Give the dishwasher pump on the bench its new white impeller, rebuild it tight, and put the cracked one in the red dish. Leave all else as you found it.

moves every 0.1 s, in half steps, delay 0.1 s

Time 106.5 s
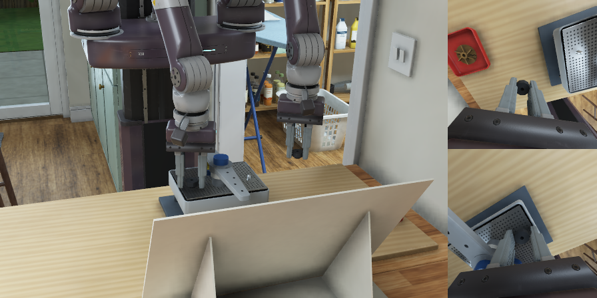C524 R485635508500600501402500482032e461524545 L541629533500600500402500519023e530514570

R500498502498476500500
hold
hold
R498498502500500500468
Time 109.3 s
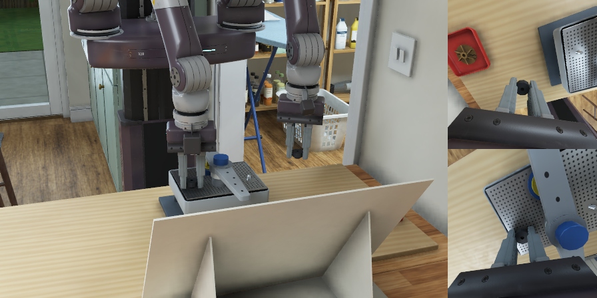C524 R485635508501600499598499479023e460524545 L541629533500600500402500519023e530514570

R497500504500606502500
R498500502500604502500
R498500502500606502500
R498500502500606502500
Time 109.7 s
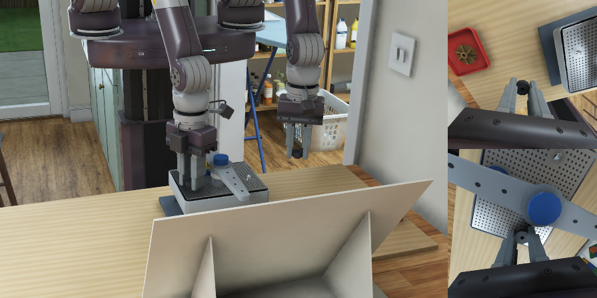C524 R485635508500600499563499422023e460524545 L541629533500600500402500519023e530514570

R498500502500606500500
R498500502500604500500
R498500502500606500500
R500500502500606500500
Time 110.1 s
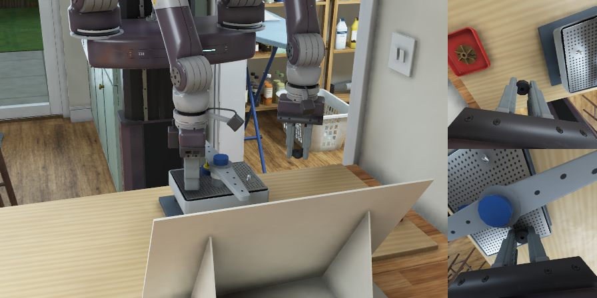C524 R485635508500600499490499401023e460524545 L541629533500600500402500519023e530514570

R500500502500606500500
R498500502500598500510
R498500502500562500500
R500498500500516500500
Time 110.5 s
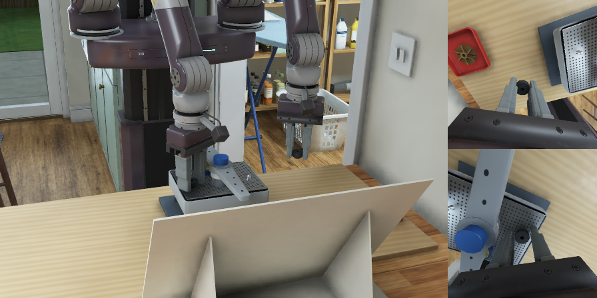C524 R485636508500600500431500427033e460524545 L541629533500600500402500519023e530514570

R500496502500456500500
R500496502500410500500
R500498502500392500500
R498498502500388500500
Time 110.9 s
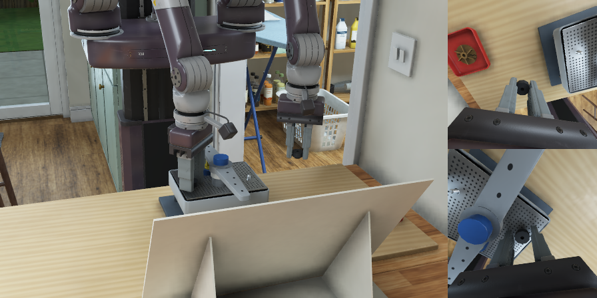C524 R485635508500600500477500403033e461524545 L541629533500600500402500519023e530514570

R498498502500386500500
R498498502500388500500
R500498502500388498500
R500498502502386498500
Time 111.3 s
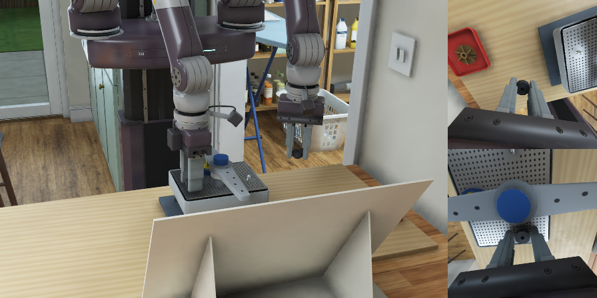C524 R485635508500600499565499424033e461524545 L541629533500600500402500519023e530514570

R498498502502388500500
R498500502500388500500
R500500502500386500500
R500498502500388500500
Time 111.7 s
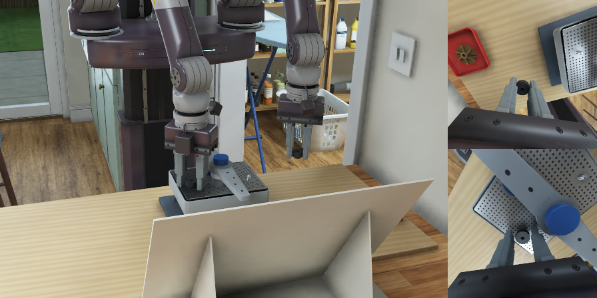C524 R485636508500600500599500487033e461524545 L541629533500600500402500519023e530514570

R498498502500386498500
R498498502500386498500
R498498502500388500500
R500498502500386500500
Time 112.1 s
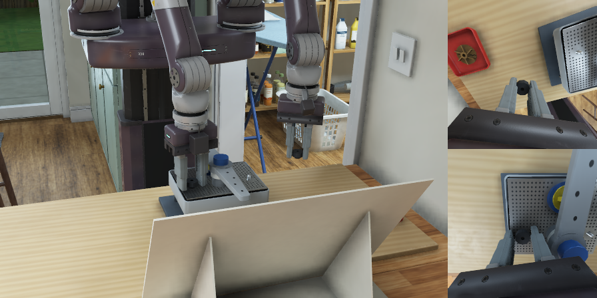C524 R485635508500600500576500566033e460524545 L541629533500600500402500519023e530514570

R500498502500388500500
R500498502500388500500
R498498502500388500500
R498498502500388498500
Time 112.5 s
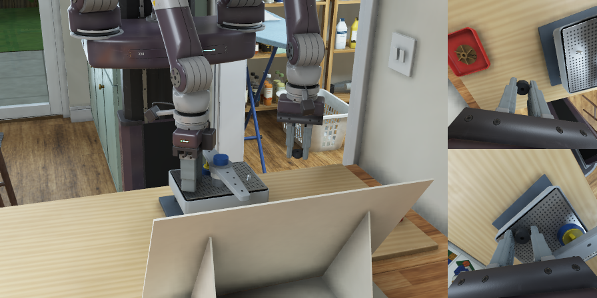C524 R485635508500600500502500600033e460524545 L541629533500600500402500519023e530514570

R498498502500386498500
R498498502500386500500
R500498502500386500500
R500498502500386500500
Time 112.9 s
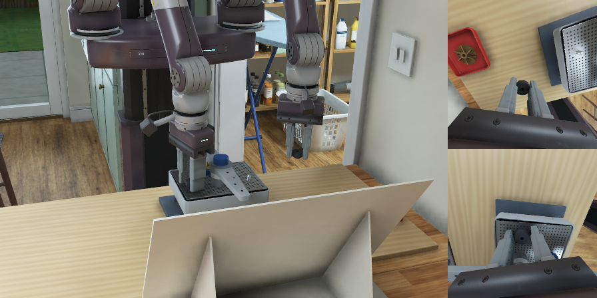C524 R485635508500600501427499568033e460524545 L541629533500600500402500519023e530514570

R498498502500388498500
R498498502500388498500
R498498502500388500500
R500500502500394500500
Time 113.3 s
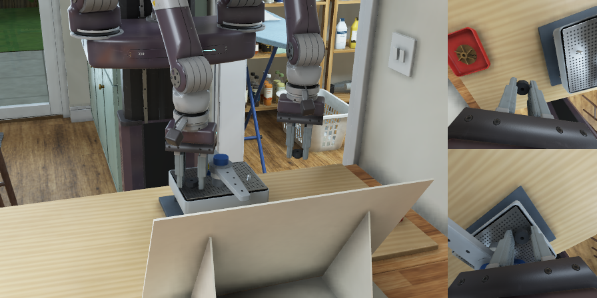C524 R485635508499600501400499492033e461524545 L541629533500600500402500519023e530514570

R500500502500434498500
R498498502500476498500
hold
hold
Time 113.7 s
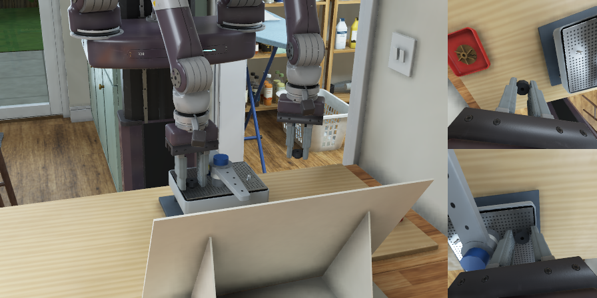C524 R485635508500600501407500463033e460524545 L541629533500600500402500519023e530514570

R500498502498500500467
hold
R498498502
hold
R498498502500508500500
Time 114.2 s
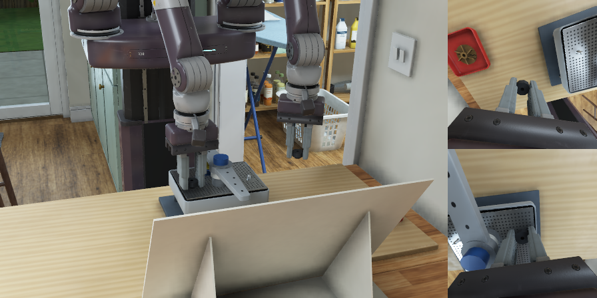C524 R485635508500600500407500462024e460524545 L541629533500600500402500519023e530514570

R498498502500544500500
R498498502500582502500
R498498502500602502500
R498498502500606502500
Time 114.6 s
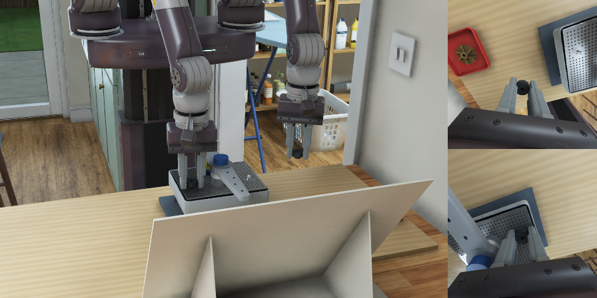C524 R485635508500600500400500503024e460524545 L541629533500600500402500519023e530514570

R498498502500606502500
R498498502500606502500
R498498502500604502500
R498498502500606502500
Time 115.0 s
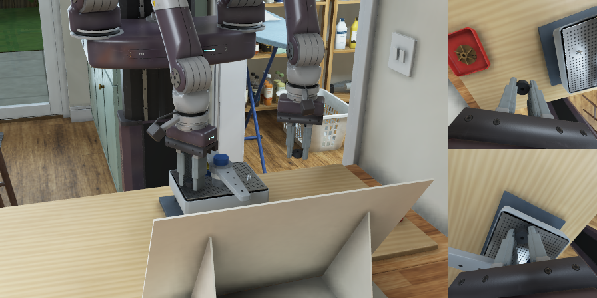C524 R485635508501600500431500572024e460524545 L541629533500600500402500519023e530514570

R498498502500606502500
R498498502500604500500
R498498502500604500500
R498498502500606500500
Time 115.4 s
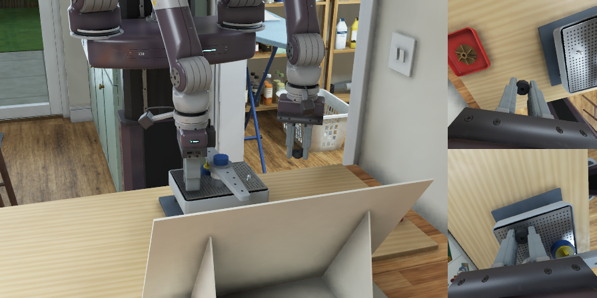C524 R485635508501600500502500600024e460524545 L541629533500600500402500519023e530514570

R498498502500606500500
R498498502500606500500
R498498502500606500500
R498498502500604500500
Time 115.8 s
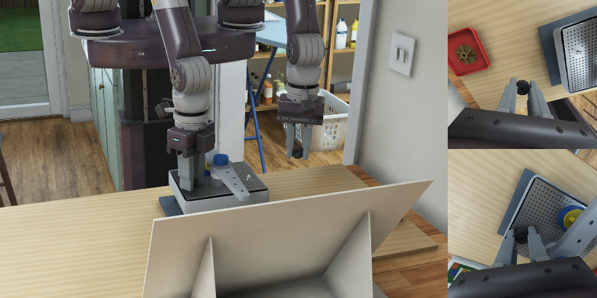C524 R485636508501600500572500569024e460524545 L541629533500600500402500519023e530514570

R498498502500606500500
R498498502500606500500
R498498502500606502500
R498498502500604502500
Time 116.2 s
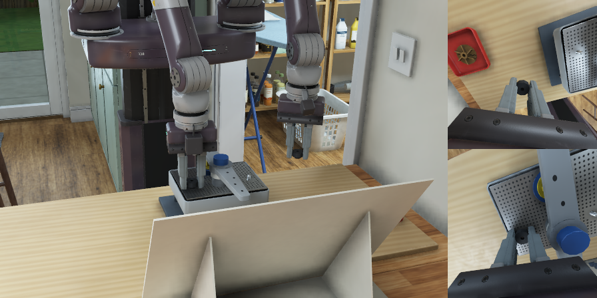C524 R485636508500600499600500499024e460524545 L541629533500600500402500519023e530514570

R498498502500606500500
R498498502500606500500
R498498502500604502500
R498498502500606502500
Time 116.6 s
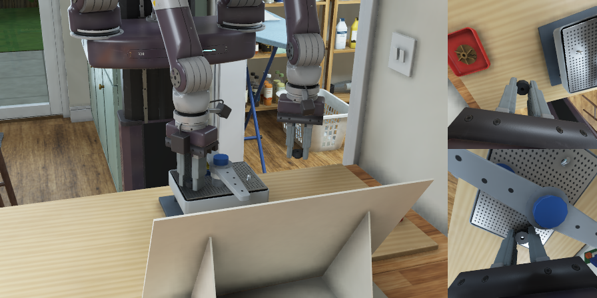C524 R485636508500600500570500429024e460524545 L541629533500600500402500519023e530514570

R498498502500606502500
R498498502500606500500
R498498502500606500500
R498498502500604500500
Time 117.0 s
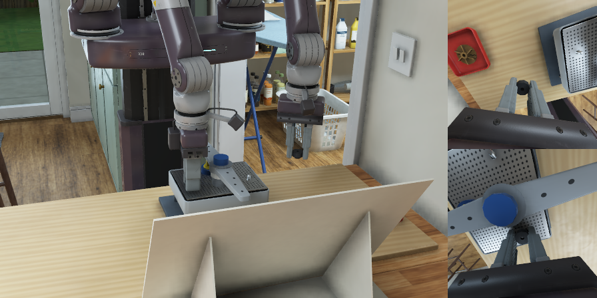C524 R485636508500600500499500400024e460524545 L541629533500600500402500519023e530514570

R498498502500606502500
R498498502500598502510
R498498502500562500509
hold
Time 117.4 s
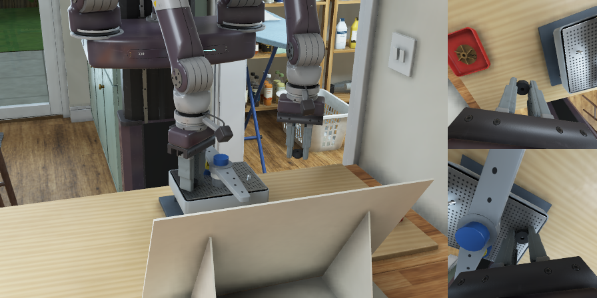C524 R485636508499600500433500425034e461525545 L541629533500600500402500519023e530514570

hold
R499498504500492500500
R500498502500454500500
R498498502500412500500
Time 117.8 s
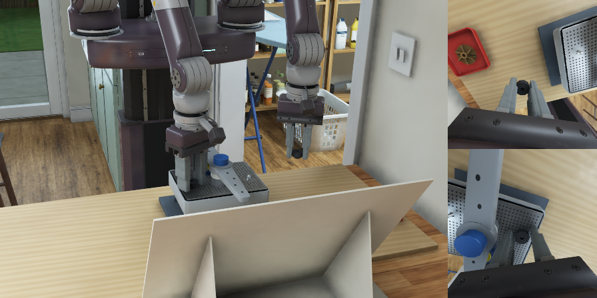C524 R485636508500600500441500420033e461525545 L541629533500600500402500519023e530514570

R498498502500394500500
R498498502500390498500
R500498502500390498500
R498498502500388500500
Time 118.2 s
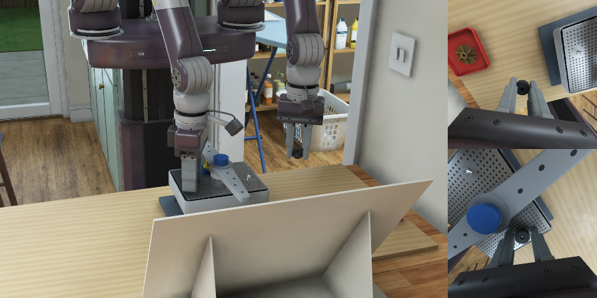C524 R485636508500600500516500401033e460524545 L541629533500600500402500519023e530514570

R498498502500388500500
R500498502500390500500
R500498502500390498500
R498498502500390498500
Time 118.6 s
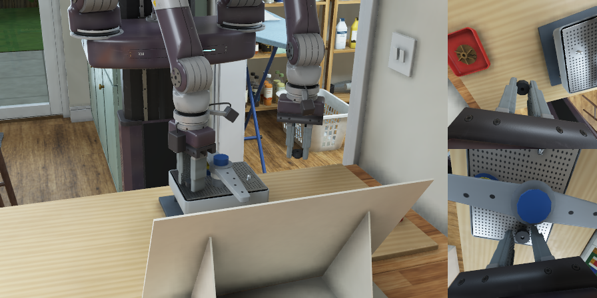C524 R485635508500600499578500437033e460524545 L541629533500600500402500519023e530514570

R498498502500390500500
R500498502500390500500
R500498502500388500500
R498500502500388500500
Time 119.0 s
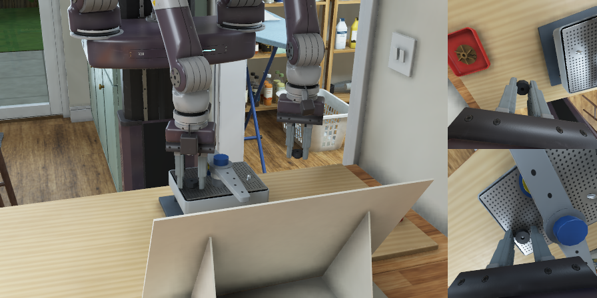C524 R485635508500600500599500514033e460524545 L541629533500600500402500519023e530514570

R498500502500390500500
R498498502500396500500
R500498502500434500500
hold
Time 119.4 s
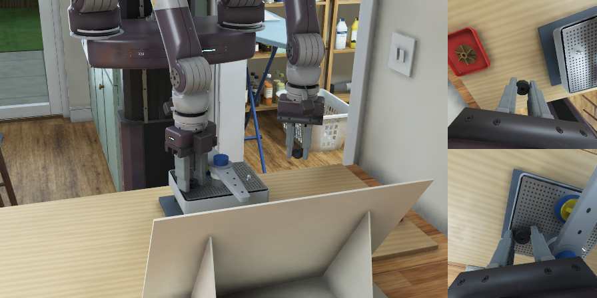C524 R485636508500600500559500580033e460524545 L541629533500600500402500519023e530514570

hold
R498498502500500500467
hold
hold
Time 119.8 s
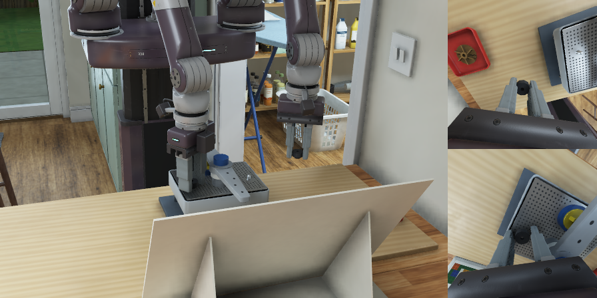C524 R485636508500600500558500581024e460524545 L541629533500600500402500519023e530514570

hold
R498498502500508500500
R498498502500546500500
R498498502500586500500
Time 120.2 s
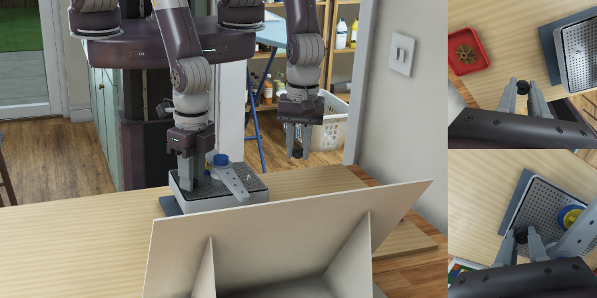C524 R485636508500600500563500578024e460524545 L541629533500600500402500519023e530514570

R498498502500604500500
R498498502500606500500
R498498502500608500500
R498498502500610502500
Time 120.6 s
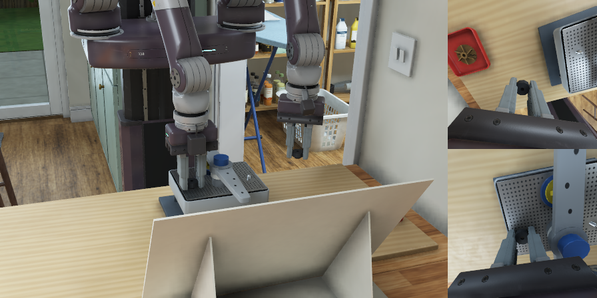C524 R485636508500600500599500512024e460524545 L541629533500600500402500519023e530514570

R498498502500608502500
R498498502500608502500
R498498502500610502500
R498498502500608502500
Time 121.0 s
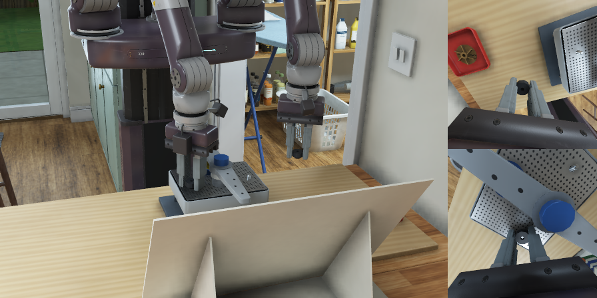C524 R485636508500600500578500437024e460525545 L541629533500600500402500519023e530514570

R498498502498610500500
R498498502498602500500
R498498502500564500500
hold
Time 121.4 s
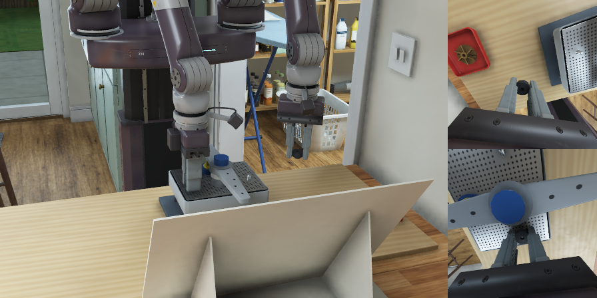C524 R485636508500600500515500401023e460525545 L541629533500600500402500519023e530514570

hold
R500498502500504500500
hold
hold
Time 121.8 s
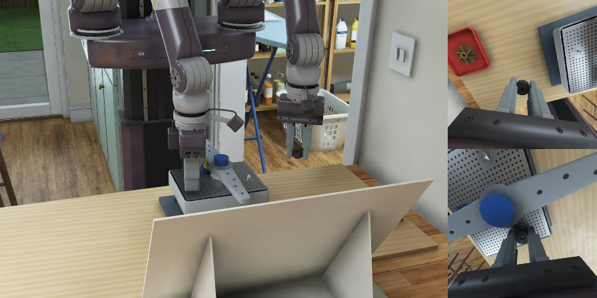C524 R485636508500600500511500401023e461525545 L541629533500600500402500519023e530514570

hold
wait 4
R500498502500502500511
hold
hold
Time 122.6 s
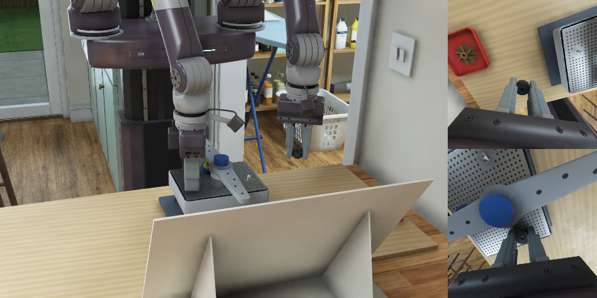C524 R485636508500600500510500400034e461525545 L541629533500600500402500519023e530514570

R500498502500500500500
R500488502
R497470504
R498452502
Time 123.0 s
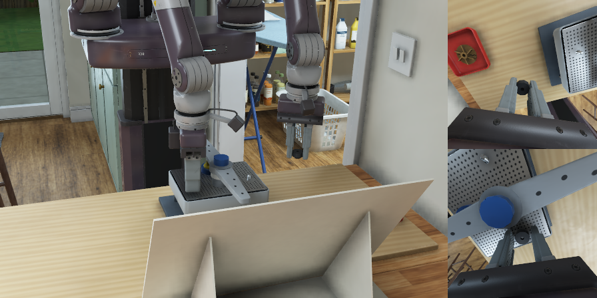C524 R485633508500600500510500400034e460522546 L541629533500600500402500519023e530514570

R498442502
R493434503500496500500
R487422504500488500500
R466430511500466500536 L488498496
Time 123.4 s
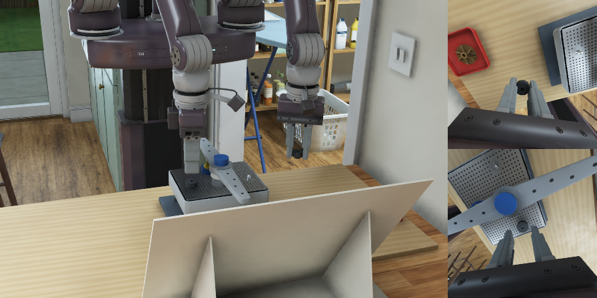C524 R484621508500600499512499401034e457512550 L541629533500600500402500519023e530514570

R434458520502436500500 L470500487
R411482525502414500500 L447500476
R403494525502408500500 L428502467
R403496525500406500500 L417502459
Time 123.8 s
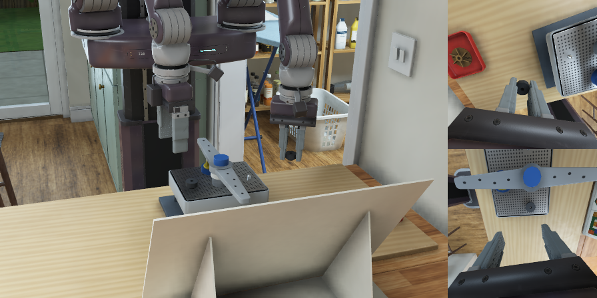C524 R470613512501600499557499418070e447503553 L533630529500600500402500519023e524515567

R403496527500406502500 L417502459
R407496528500408502500 L428502467
R411494527502412502500 L444502473
R426494523502426502500 L466500485
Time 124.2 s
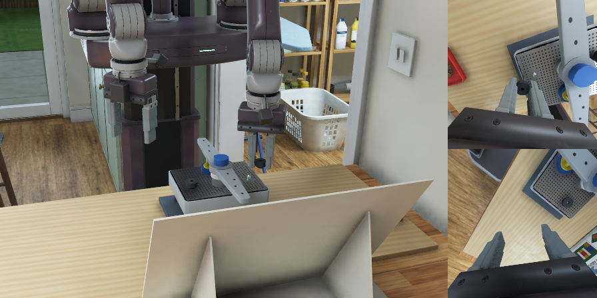C524 R450613517501600499596499473070e436498556 L517631520501600500402501519023e514519564

R447496518500446502500 L486500496500498502500
R468500513500466502500 L498498500
hold
R498498502
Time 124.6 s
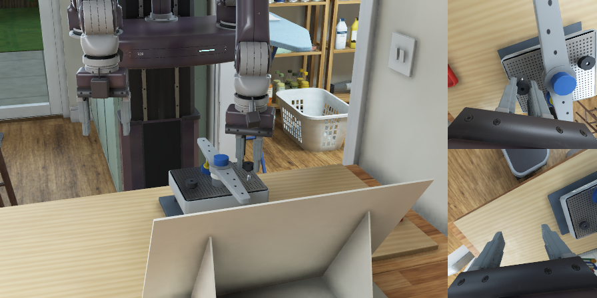C524 R440612520500600499600500508070e432496557 L514631519500600500402500518023e513519563

hold
hold
hold
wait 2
L502498502
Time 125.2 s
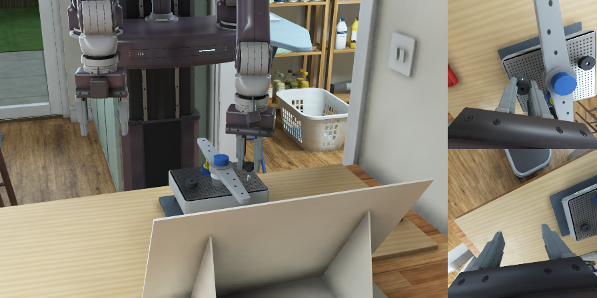C524 R440612520500600499600500507070e432496557 L514631519500600500402500518023e513519563

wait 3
L499508504
L501516504
L502516502
L500512502
